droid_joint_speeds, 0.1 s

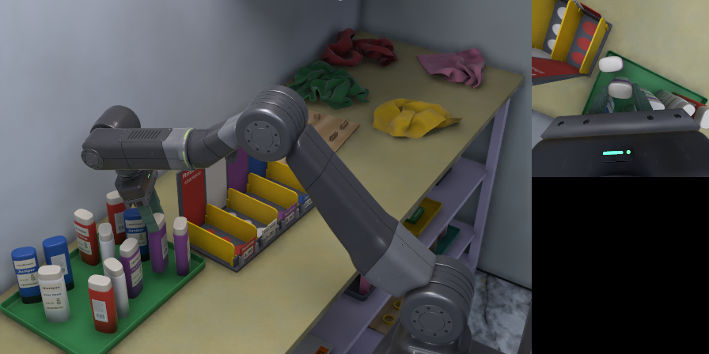R joints -14 53 50 -4 92 165, 661 68 152, -23 -13 -96, -49 87 0, 43. Torso joints 433. Base. Camera -276 1054 1212, 45 -68 -58, -83 -56 0

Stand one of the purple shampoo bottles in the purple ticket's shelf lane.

[-0.05, -0.11, -0.21, -0.15, 0.33, -0.50, 0.65, 0.000, 0.000, 0.000, 0.00]
